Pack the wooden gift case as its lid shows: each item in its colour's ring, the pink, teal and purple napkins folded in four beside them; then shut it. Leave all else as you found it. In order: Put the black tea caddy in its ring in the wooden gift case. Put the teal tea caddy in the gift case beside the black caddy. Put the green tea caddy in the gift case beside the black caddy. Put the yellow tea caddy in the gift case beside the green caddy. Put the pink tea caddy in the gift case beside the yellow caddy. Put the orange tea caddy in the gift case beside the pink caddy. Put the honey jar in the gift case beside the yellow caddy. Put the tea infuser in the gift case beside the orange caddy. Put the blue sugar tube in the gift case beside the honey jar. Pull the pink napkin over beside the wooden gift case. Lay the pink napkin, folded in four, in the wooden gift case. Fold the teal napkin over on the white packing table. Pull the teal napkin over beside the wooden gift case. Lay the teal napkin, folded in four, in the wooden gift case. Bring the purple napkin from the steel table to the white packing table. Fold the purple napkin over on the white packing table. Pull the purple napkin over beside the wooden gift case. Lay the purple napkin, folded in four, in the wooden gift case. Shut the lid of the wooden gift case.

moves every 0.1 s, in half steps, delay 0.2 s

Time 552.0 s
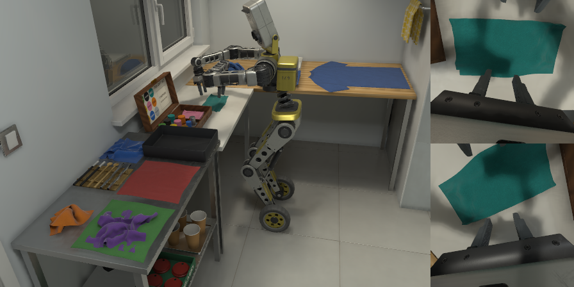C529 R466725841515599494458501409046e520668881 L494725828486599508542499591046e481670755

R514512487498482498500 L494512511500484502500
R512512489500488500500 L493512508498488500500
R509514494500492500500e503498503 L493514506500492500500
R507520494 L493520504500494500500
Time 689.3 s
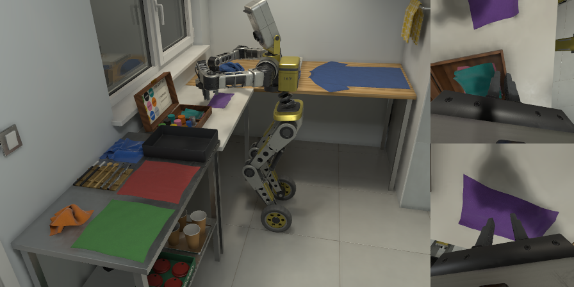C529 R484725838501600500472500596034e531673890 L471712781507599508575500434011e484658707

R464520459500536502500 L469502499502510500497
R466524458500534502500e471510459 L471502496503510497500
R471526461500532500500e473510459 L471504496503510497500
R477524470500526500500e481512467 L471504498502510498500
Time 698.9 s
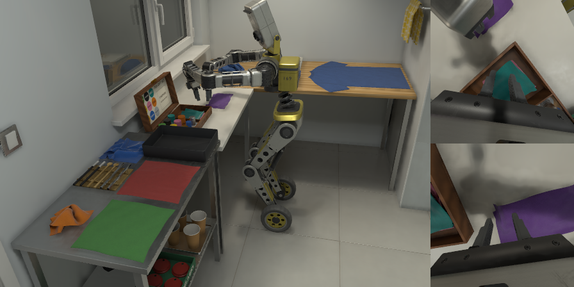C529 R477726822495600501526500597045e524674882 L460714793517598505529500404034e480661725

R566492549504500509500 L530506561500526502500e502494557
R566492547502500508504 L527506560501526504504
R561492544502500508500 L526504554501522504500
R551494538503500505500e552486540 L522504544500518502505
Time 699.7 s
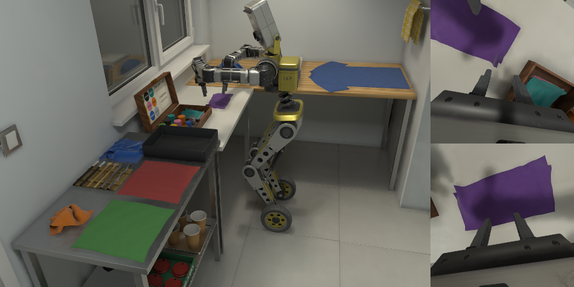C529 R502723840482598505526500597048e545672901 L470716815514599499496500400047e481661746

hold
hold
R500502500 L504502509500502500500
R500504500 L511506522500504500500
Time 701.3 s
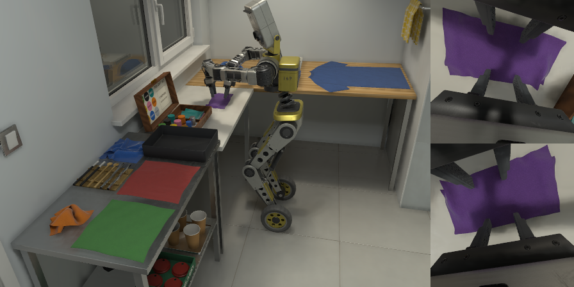C529 R503732840479598506526500597048e547677902 L483731844514599496475500403050e496670777

R500522500 L503528505500502500500
R502516500 L501518504
L500510502
hold
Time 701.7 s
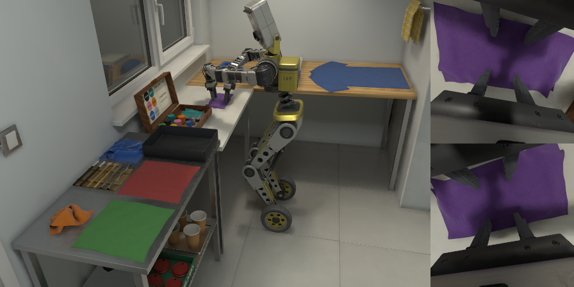C529 R503737840479598505526500597048e547679901 L484737845514599496474500403050e499674779

R498500500
hold
R500500500
R500502500 L500504500
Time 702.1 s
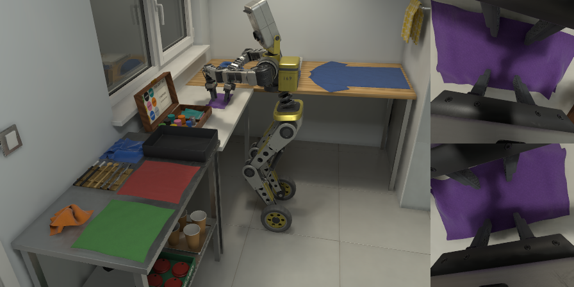C529 R503738840479598506526500597048e547679901 L484738845514599496474500403050e499674780

L500506500
R500502500 L502508502
R500504500 L502508500
L502508500
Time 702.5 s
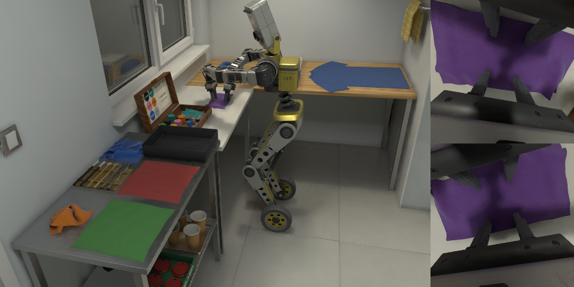C529 R503738840479598506526500597048e547680901 L484739845514599496474500403050e499674780

R498502500 L500510500
R498502500 L500508500500500500500
R498504500500500500491 L502508500500500500490
hold
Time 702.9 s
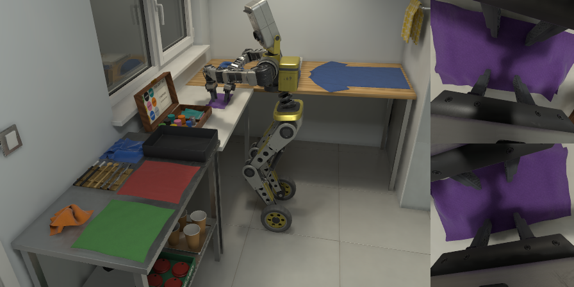C529 R503739840479598506526500597048e547680901 L484739845513599497474500403050e499675780

R500504500 L500508498
hold
R500506502500500500490 L500508498500500500490
hold
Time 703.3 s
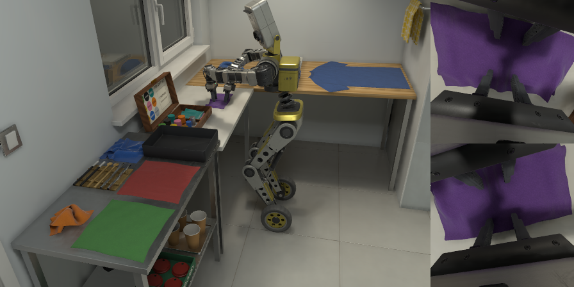C529 R503739840479598506526500597040e547680901 L484739846513599497474500403040e499675779

hold
hold
R500506500500500500490 L500508500500500498490
hold
R500506500500500500490 L500508500500500498490
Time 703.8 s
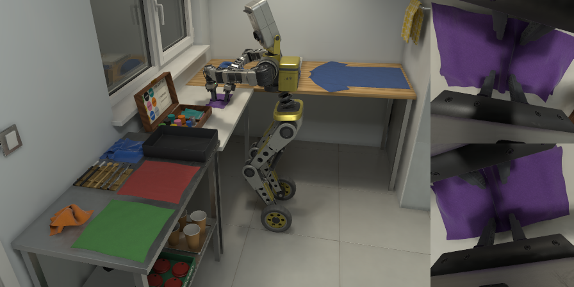C529 R503739840478597506526500597020e547680901 L484739845513599497474500403020e499675779

hold
R502504502500500498495 L500508500500500500495
R502506502500500498495 L500508500500500500495
R500506500500500498495
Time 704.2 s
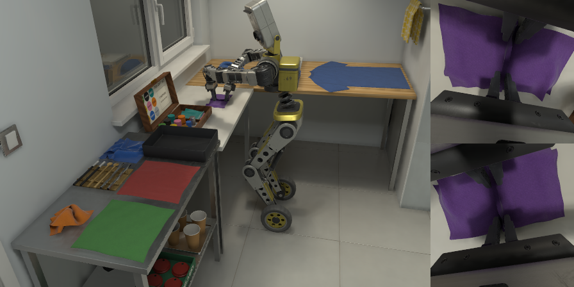C529 R502739840478597506526500597002e547680901 L484739846513599497474501403009e499675779

hold
hold
L500510498
R502508500
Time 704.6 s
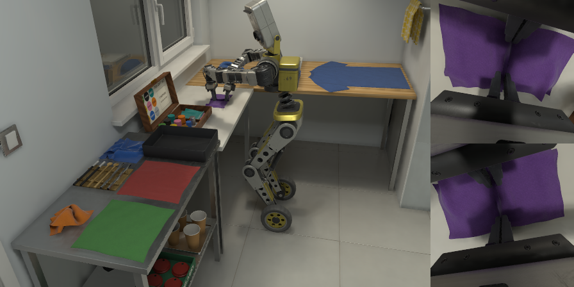C529 R502739840478597506526500597001e547680901 L484739846513599497474501403009e499675779

hold
L500508498
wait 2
R502508502 L498506498498500498500
hold
R502506502 L498504498
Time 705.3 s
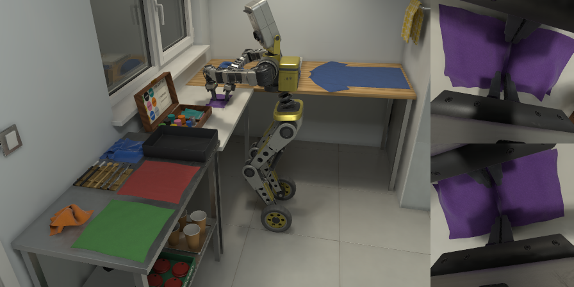C529 R502739840478597506526500597001e547680901 L484739845514599497474500404009e499675780

R502502502 L498502498498498500500
R502500502 L498498498
R502496500 L498496498
R502490500 L498490500
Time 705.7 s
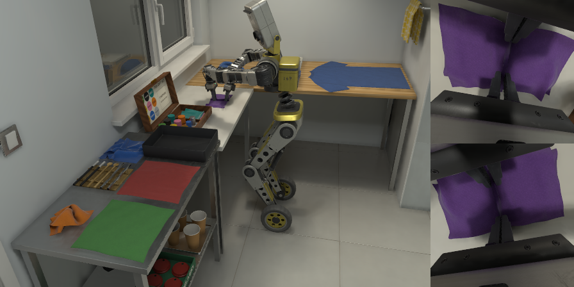C529 R503739841478597506526500597001e547680901 L484739845514599496474499403009e499675780

R500486500 L498484500
R500480500 L500476498
R500472498 L497470497500498500500
R500464498500498498500 L498466498500498498500
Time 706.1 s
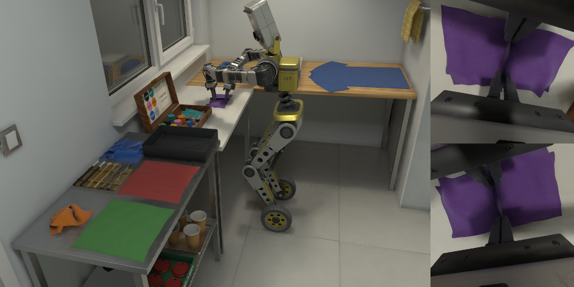C529 R503736841479598506526500597001e547679902 L484736845514599496474499403008e498673779

R500460498 L498462498500498498500
R500458498500498498500 L497456497500498498500
R500456498500496498500 L497454495500496498500
R497454497500496498500 L495454495
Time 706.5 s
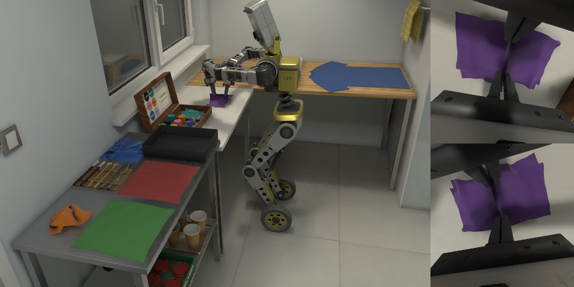C529 R502727840479598505525500597001e546675902 L483727845515599496476499403008e497669778

R497452497500496498500 L495452495500496498500
R497454497500496498500 L495452495500496498500
R498454498500496498500 L495454495500496498500
R497456497500494498500e494488499 L495456495500494500500e497470497
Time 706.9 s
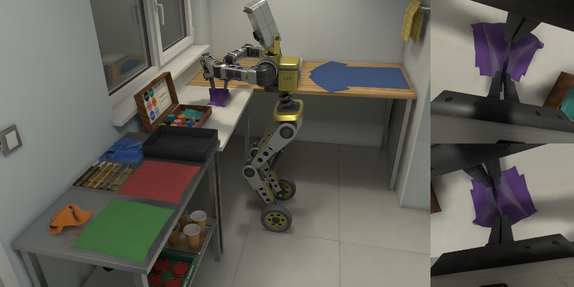C529 R502716840480598504521500598001e544671902 L483717844517599496479500402008e495664777

R497460497500494498500e490474494 L494460493500494500500
R497466497502494498500 L494464493500494500500
R495470497500494498500 L492468493500494500500
R493476495500494498500 L492474490500492500500
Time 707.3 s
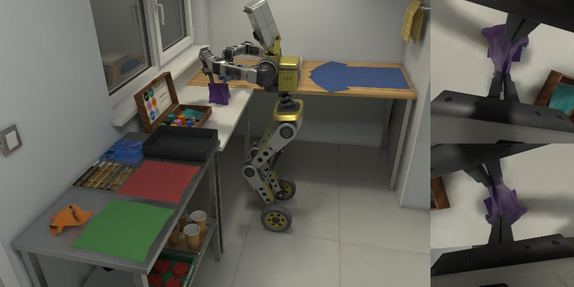C529 R501707839481598503517500599001e543665901 L482707842517598497483500401008e494658775

R492476492502492500500 L489476486500490500500
R489478488502488500500 L486478481502488500500
R485478489502484498500 L483478477502484500500
R479478486504480499500 L478476472502482500500
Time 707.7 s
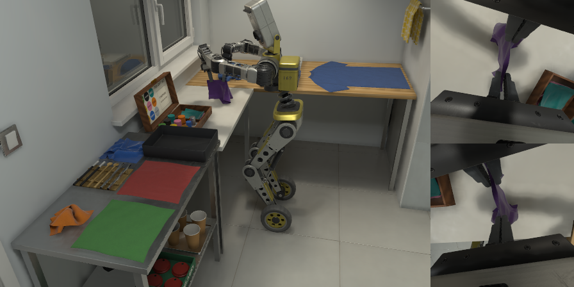C529 R499702837481598503511499599001e540663899 L480702839517598499490500400008e492656772

R476478483504478499500 L475476469504480499500
R473480479504478499500 L472478465504476501500
R471480478506476499500 L469480462504474501500
R469480478506474501500 L469480460506474501500
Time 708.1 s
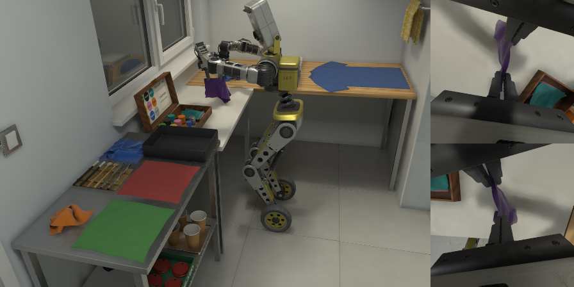C529 R494697833482598502495497600001e534660895 L474697832517598504506503400008e487654762

R466482477506472501500 L468482458506472501500
R464484475506472501500 L468484456506472501500
R462484474506472501500 L466484454506472501500
R460486474507472503500 L466486454505472503500
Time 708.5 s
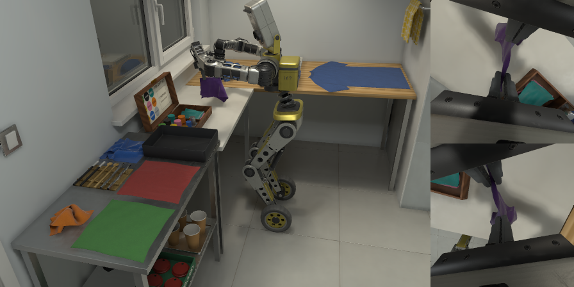C529 R486693828481598503474492596001e528658888 L467693823515598512527508404008e482654750

R460488476507472503500 L466488456505472503500
R460490476505472503500 L468490458507472503500e494496444
R460492474505472505500 L468492458505474503500e498494445
R462496474505474505500e481488469 L471494459505476503500
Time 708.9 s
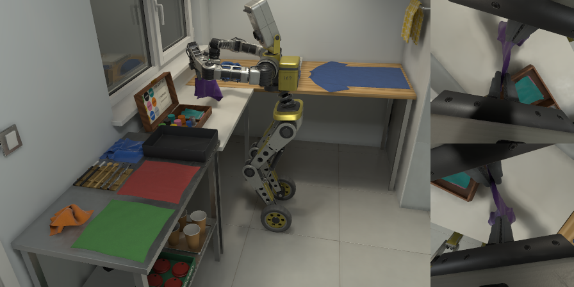C529 R477690822479598503454487588001e522656881 L460690813509598520547513413008e480653737

R462498476505476505500 L471496461505476503500
R462498477505478505500 L472498463505478503500
R462500477505480503500 L470500466505480503500
R462502477505480503500 L470500466503480503500
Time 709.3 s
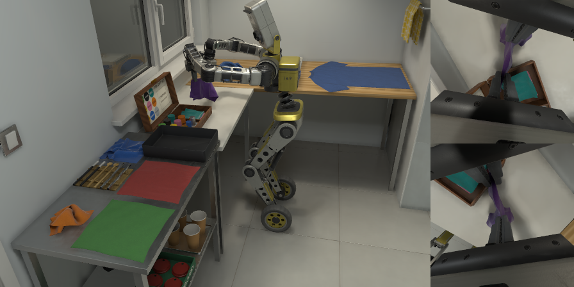C529 R469689816476597503439482577001e518654875 L454689805503597525562518423008e480653727

R462502476505480505500 L472500463503480505500
R460500476503480505500 L472500465503480505500
R460500476503480505500 L470500466503480505500
R460502476505480505500 L470502466503480505500
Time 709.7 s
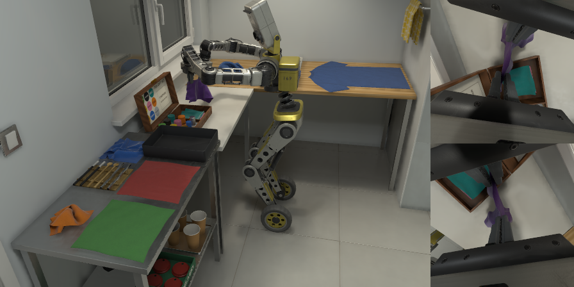C529 R460689811473596502428478566001e515653868 L447689797495596527572522434008e481654719

R460502476506480507500 L470502466505482505500
R458504474504480507500 L470502466505482505500
R458504474504482507500 L470504466503480505500
R458506474504482507500 L470504466503480505500e507498474
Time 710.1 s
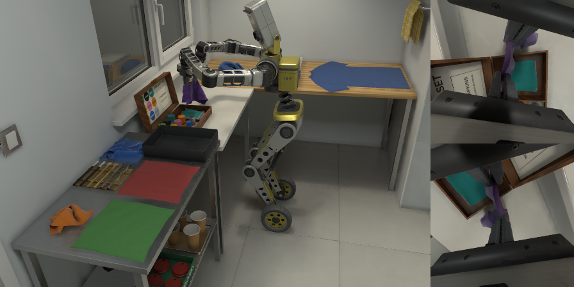C529 R452690805469595501420473553001e512653860 L441689789487595529580527447008e482656712

R458506474504482507500 L470504466503482505500e507496476
R456506475504482507500 L468504468501482506500
R456508475504482507500 L468508466501482506500
R455508473502482508500 L466508466504482507500
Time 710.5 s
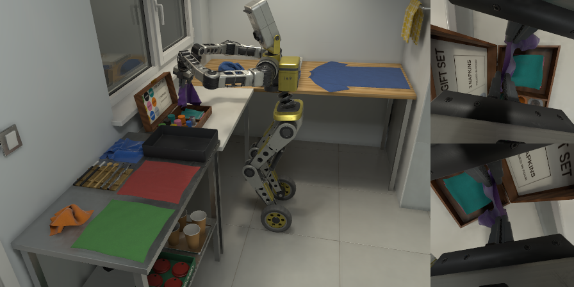C529 R442691799464593499415468541001e510654852 L434691782479594529586532459008e484656707

R455510471502482508500 L466510466502482508495
R455512471502482508500 L468510468502482508500
R458512474502484508500 L471512469501484506500
R472506484501490506500 L482508481501490504500
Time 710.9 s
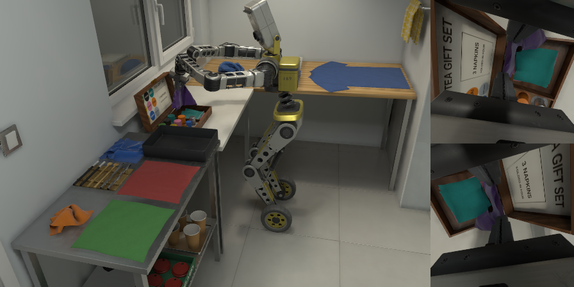C529 R433693793460592495411463528001e509655841 L427692774470592527589537472002e485657703

hold
L500500500
hold
hold
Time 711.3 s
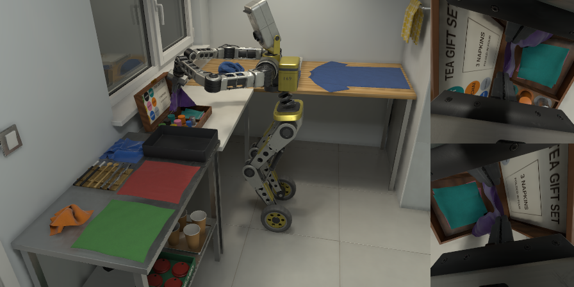C529 R429694791458591493411461524001e509656837 L424693772467591526589539476002e486658702

hold
hold
hold
hold
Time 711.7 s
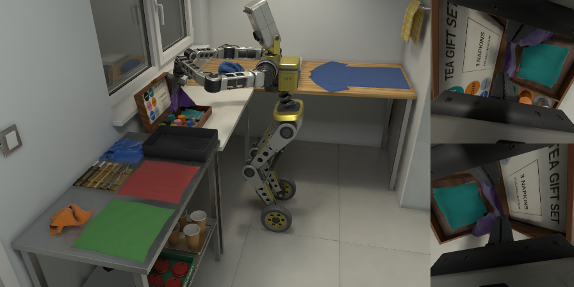C529 R429694790458591493411461524001e509656837 L424694772467591526589539476002e486658702

hold
hold
hold
hold
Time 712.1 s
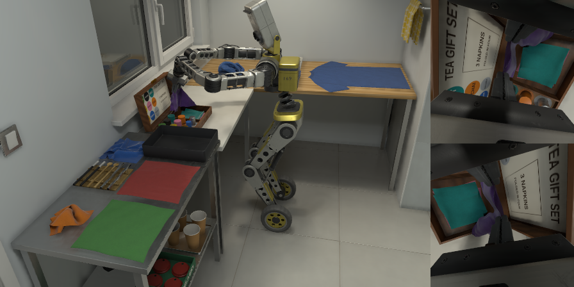C529 R429694791458591493411461524001e509656837 L424694772467591526589539476002e486658702

hold
hold
R505482505500498498500 L507482505502498500500
R513464512500494498500 L515464511502494498500
R516460515500492498500 L522458516500492498500
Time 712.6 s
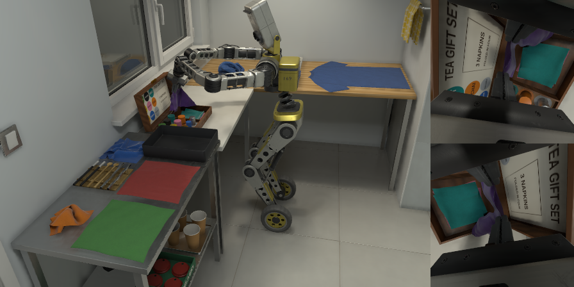C529 R430693791459591493411462524001e509655838 L425692772467591526589539477002e486658702

R516464517499490496500e506478525 L522464518497492497500
R516470519499490496500 L522472516499490496500
R517478521499488496500 L525476519499488496500
R519484522499486496500 L527482523499488496500
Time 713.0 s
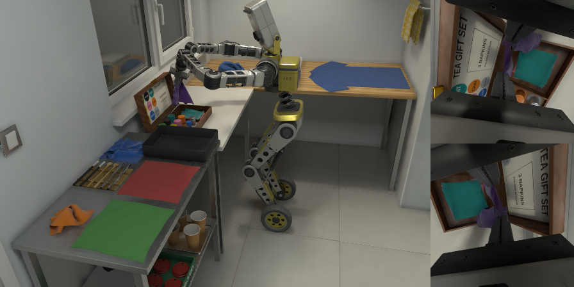C529 R433684795461592490409463518001e510651844 L429684776468592523591537483002e485653705

R522486528499486494500 L530488526499486496500e498478517
R525490531499482494500 L535490531501482494500e496480521
R526490533501478494500 L540490534501478494500
R527492537500478492500 L543490538500478492500
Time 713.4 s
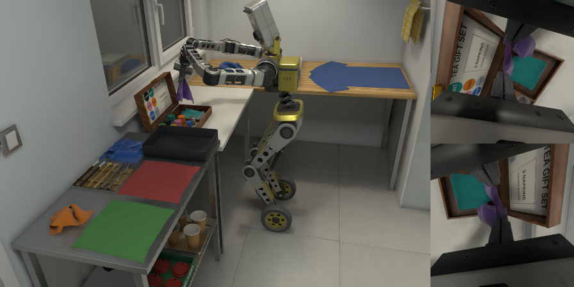C529 R438681801466593485406467507001e511650852 L436681781469593519594533493002e484650709

R529492541500476492500 L543492540500476492500
R530492543500474492500 L546492543500474492500
R530492543500472492500 L549494545500472492500
R530494543502470491500 L549494547500472492500
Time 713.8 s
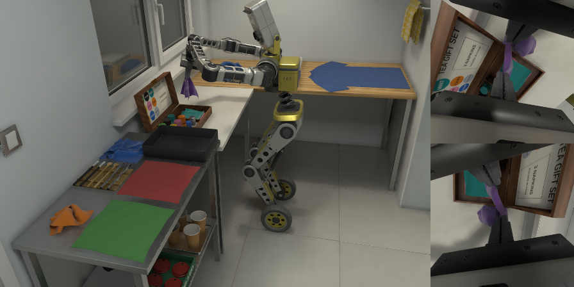C529 R444679810475595480405472489001e513651861 L446679790471595514595528511002e483647716

R530496543502470491500 L549494549502470491500
R529496541502470491500 L547494549502470491500
R527496541502470491500e511494522 L545496548503470493500e502482549
R525496540504470491500 L543498546505470493500
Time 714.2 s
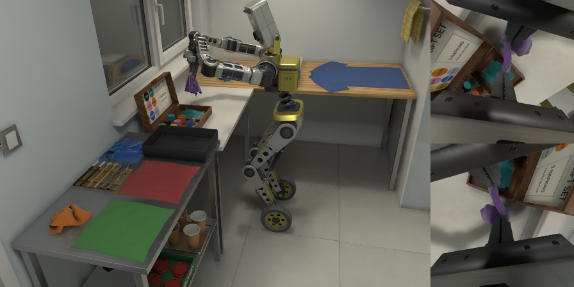C529 R451678819486596476408478467001e515652868 L457678801474596508592522533002e482644728

R523496538505470493500 L540498544505470493500
R519500533503472493500 L536498543505470493500
R517500531505472493500 L534498542505472493500
R515500530505472495500 L529500541505472495500
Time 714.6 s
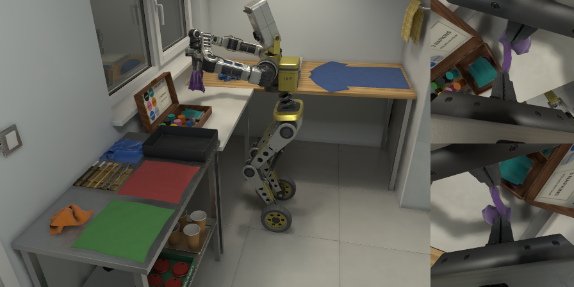C529 R456677827497597477417484447001e517651871 L466677811478597506583516554002e483641738

R512500528505472495500e505486503 L527502541505472495500
R510502528505470495500e504478501 L526502544505470495500
R510502528505470495500e504478499 L524502544505470495500
R510504528507468494500e503482497 L521504542507470494500
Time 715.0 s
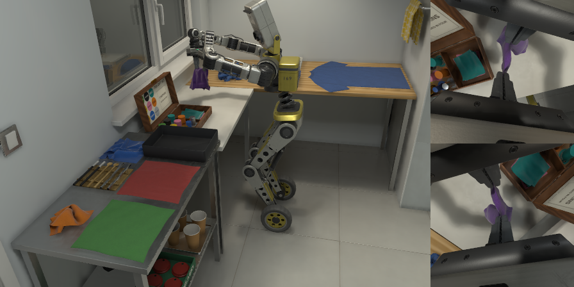C529 R459678834506598480430490429001e518648872 L472677821481598504569510571002e485641748

R508506529507468494500e503482495 L521506542507468496500
R509506523505470497500e504482499 L521508540507468496500
R511508520505470497500e502490500 L521510538505470497500
R510510518505472497500e504490501 L518510535505474497500
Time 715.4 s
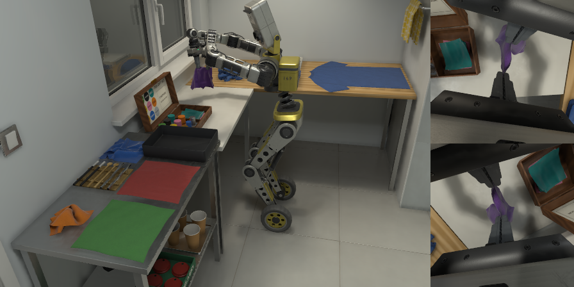C529 R461679840513598487449496414001e519644871 L477679830483598505550504586002e488641757

R509512512506476499500e505490503 L517512529506476499500
R510512506504480499500 L514512519504480499500
R511516502502482500500 L515516511502484500500
R514532497500486500500 L517532504502486500500
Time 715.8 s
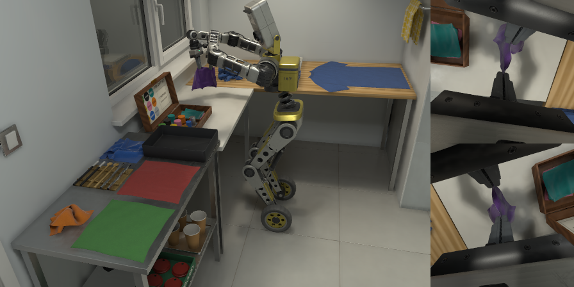C529 R463681843516598494466500406001e519643872 L481681836484599505534501594002e490642763

R519546492500490500500 L522546499500490500500
R525554491 L525554494e492516492
R531554491 L529554492500498500500e490520492
R535554490 L534554488e490524492
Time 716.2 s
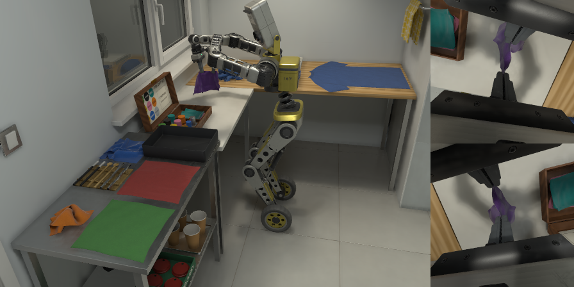C529 R467690841517598496474500404001e521648877 L485690837483598504526500596002e489645763

R537554490 L537554490e492524493
R539556490 L539556490e493526495
R541554489 L541554489e496522501
R542554487 L542554487
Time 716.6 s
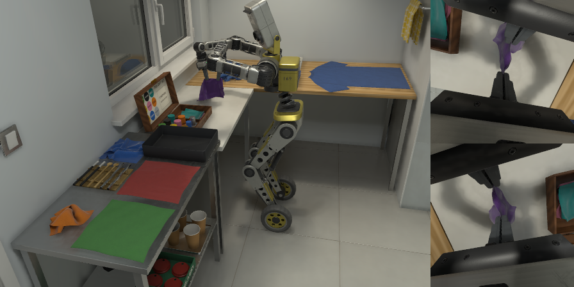C529 R475703839517598496474500404001e525653884 L493702834483598504526500597002e487651761

R545554488e514518519 L544552486
R543552489 L543552489
R541548489 L543550489
R541546489e511530514 L541548489
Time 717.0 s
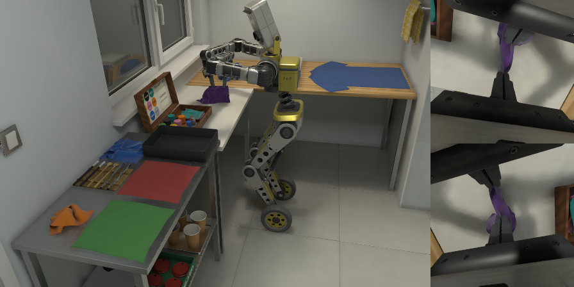C529 R485715837517598495473500404001e528658889 L503714832483598504526500597002e487656762

R537544490e511532512 L537544490e501510504
R535542490e510524510 L535542490e505520511
R533540491 L533540491
R531538491 L531538491
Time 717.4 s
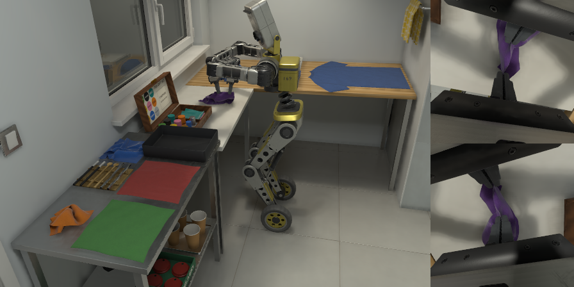C529 R493725834517598495473500404001e531664891 L511725829483598504526500597002e487660764

R531536491 L529534492
R529534492 L531534491
R527530492 L527530492
R515518495 L516518497
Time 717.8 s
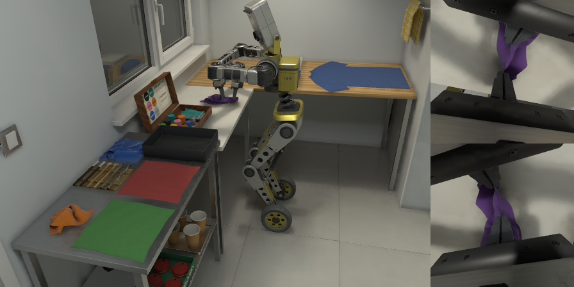C529 R500733832517598495473500404001e533668893 L518733827483599504526500597002e488665766

R506506499
L500500500
hold
R500500500500500500518 L500500498500500500518
R498498500
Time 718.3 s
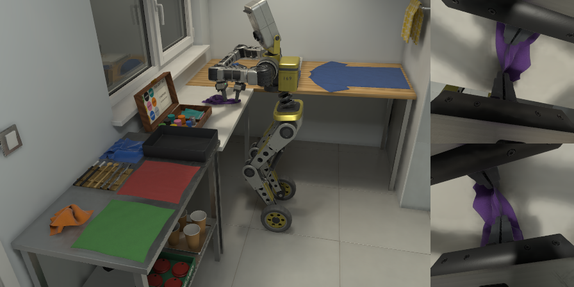C529 R502735832517598495473500404001e533669893 L520735827483599504526500597002e489667767

R498498500500500500532 L500500500500500500521
R500498500 L500498500
R500494500 L502494500
R500480502 L500482500500502500500
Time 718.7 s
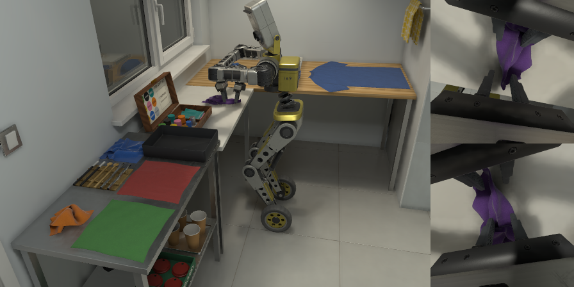C529 R502735832517598495473500404039e533669893 L520735827483599504526500597040e489667767

R498466502500502500500 L498470498500504500500
R497452505500508502500 L497456497500506498500
R495442507500510502500 L497446495500510498500
R495446507500510502500 L497450495500512498500
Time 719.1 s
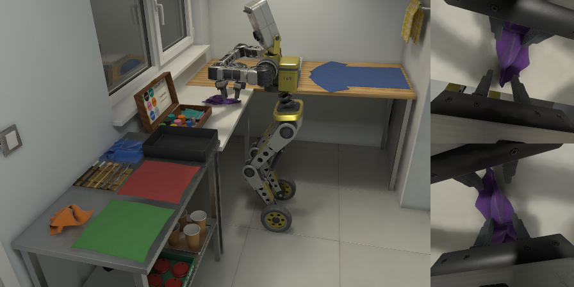C529 R502729832517599495472500404039e534666894 L520730826484599505528500596040e488664765

R496458509502512500500e505474505 L497462495498512498500e496490491
R492476512502514500500 L492476493498514498500e495480489
R489490515500516502500 L487488495500516498500
R487494517500520502500 L478494494500520498500
